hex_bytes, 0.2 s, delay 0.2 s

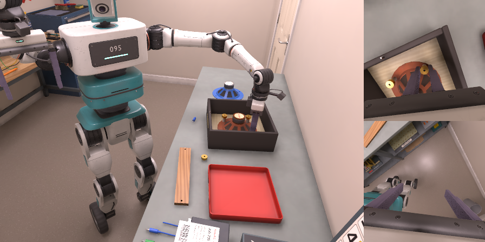R -441 356 700, 0 100 0, -82 0 -57, 128. L 330 663 930, 1 100 0, -32 0 -95, 25. Base. Camera 717, 1 55 83, 100 -2 0

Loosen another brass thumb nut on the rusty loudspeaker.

8008008008008008000007FF80080080180C23BE59800800800
